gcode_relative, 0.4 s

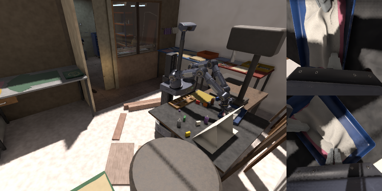R 689 -104 843, 26 30 -92, 84 -53 7, 3. L 659 25 825, 39 0 -92, -92 -1 -39, 0. Base. Camera 989 -1538 1759, -64 58 -51, 67 74 0

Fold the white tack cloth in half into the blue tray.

T1 G91 G1 X0.6 Y-4.6 Z10.8 A0.0 B-0.1 C1.9 S4.8
T2 G91 G1 X0.0 Y0.0 Z0.0 A0.0 B0.0 C0.0 S0.4
